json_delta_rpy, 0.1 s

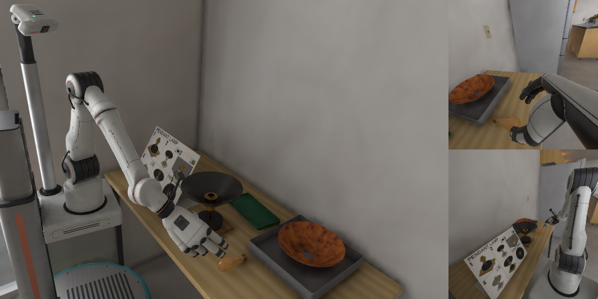R 393 -508 162, 64 10 -77, 14 -99 -1, 74, tips 21 19 176, 34 115 177, 10 114 178, -14 57 94, -31 56 84. Camera -58 -1252 905, 48 77 -42, 86 -50 8

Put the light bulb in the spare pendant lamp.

{"arm": {"position": {"x": 5.5, "y": -2.8, "z": -20.6}, "rotation": {"roll": 0.2, "pitch": -1.1, "yaw": 0.0}}}
